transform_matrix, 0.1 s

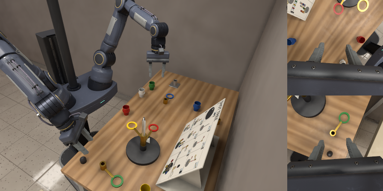R 478 -239 186, 33 27 -90, 62 -79 -1, 55. L 456 232 303, 12 -13 -98, -75 -66 0, 54. Base. Camera 956 -454 816, -51 60 -61, 75 66 2
right matrix: 0.712 0.619 0.332 0.478 0.558 -0.785 0.268 -0.239 0.427 -0.005 -0.904 0.186; gripper: 0.055
left matrix: 0.649 -0.750 0.124 0.456 -0.738 -0.661 -0.135 0.232 0.183 -0.004 -0.983 0.303; gripper: 0.054
base: 0.000 0.000 0.000

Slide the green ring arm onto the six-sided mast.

right matrix: 0.593 0.734 0.331 0.487 0.640 -0.679 0.359 -0.227 0.488 -0.001 -0.873 0.159
left matrix: 0.691 -0.721 0.052 0.437 -0.719 -0.693 -0.053 0.272 0.074 -0.001 -0.997 0.334
